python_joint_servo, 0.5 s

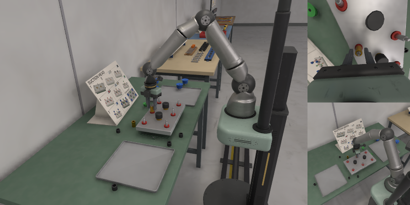R joints -3 28 14 109 -10 45 -54, 511 119 97, 0 0 -100, -97 24 0, 34. Torso joints 522. Base. Camera 60 1218 700, 33 -84 -44, -94 -35 -5
arm.servo_j([-0.045, 0.490, 0.252, 1.895, -0.170, 0.778, -0.934])
arm.gripper.move(0.034)
torso.move(0.522)
base.move(0.000, 0.000, 0.000)

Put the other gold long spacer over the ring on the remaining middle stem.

arm.servo_j([-0.074, 0.481, 0.261, 1.763, -0.154, 0.917, -0.898])
arm.gripper.move(0.040)
